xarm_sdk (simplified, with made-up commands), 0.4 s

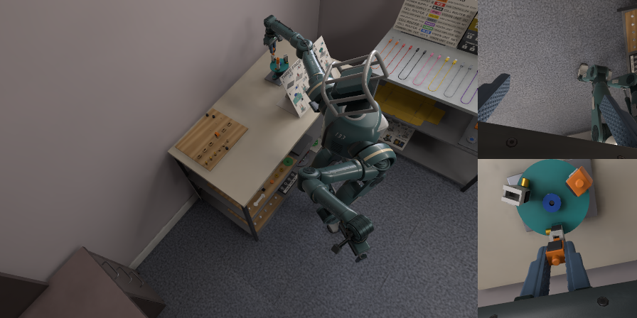R 66 -824 196, -2 0 -100, 87 49 -1, 18. L 314 475 379, 0 0 -100, 0 -100 0, 110. Base. Camera 632 667 1548, -5 -52 -85, -93 34 -15
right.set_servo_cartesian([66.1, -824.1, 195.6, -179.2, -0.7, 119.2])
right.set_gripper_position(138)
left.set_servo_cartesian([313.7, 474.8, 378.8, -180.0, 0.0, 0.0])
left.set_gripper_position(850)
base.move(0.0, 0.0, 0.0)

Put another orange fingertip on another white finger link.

right.set_servo_cartesian([66.1, -824.0, 187.2, -179.2, -0.7, 119.3])
right.set_gripper_position(84)
left.set_servo_cartesian([313.8, 474.6, 378.5, -180.0, 0.0, 0.0])
